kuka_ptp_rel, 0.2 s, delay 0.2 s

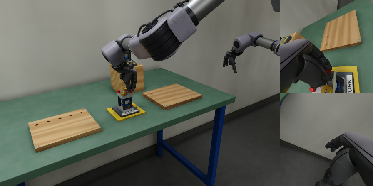R joints 20 0 75 163 55 -172, 612 -203 945, 4 -22 -97, 99 -12 7, 96, tips 15 -12 123, 26 105 124, 5 106 125, -16 106 122, -40 102 103. L joints -6 54 88 85 -59 -57, 409 505 977, 0 0 -100, -71 70 0, 4, tips 15 -37 124, 21 -55 125, 5 -57 125, -12 -43 56, -28 -40 51. Torso joints 644. Base. Camera -517 721 1365, 88 -25 -40, -28 -96 -3

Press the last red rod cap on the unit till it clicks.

L: PTP_REL {A1 0.26, A2 -0.41, A3 -0.43, A4 -0.26, A5 -0.14, A6 -0.34}
L: GRIP(0.0)
